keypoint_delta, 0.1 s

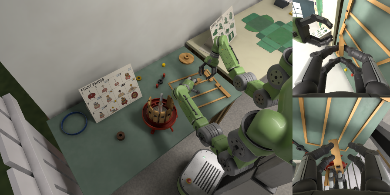R 422 1076 921, -22 92 -32, 73 -6 -68, 35, tips 19 -26 147, 18 25 147, -18 25 147, -18 -26 146. L 318 1067 847, 49 51 71, -26 86 -44, 6, tips 19 11 146, 18 -11 145, -18 -7 146, -18 3 146. Base. Camera 1220, 0 83 56, 100 0 0

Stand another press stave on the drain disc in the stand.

R535514489527514533496501501t500499500i500501500m500500500r500500500 L464465495482536472481553473t500484492i500523488m500524486r500475485
